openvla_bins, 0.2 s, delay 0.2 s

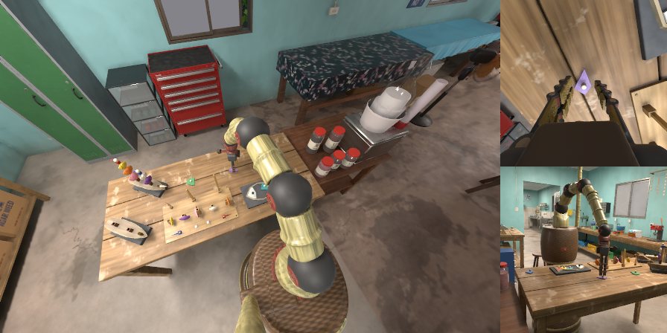R -113 0 1167, -1 56 83, 1 83 -56, 48. Base. Camera 1025, 0 -55 -83

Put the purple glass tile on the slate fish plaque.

126 131 132 127 129 127 7 128 128 128
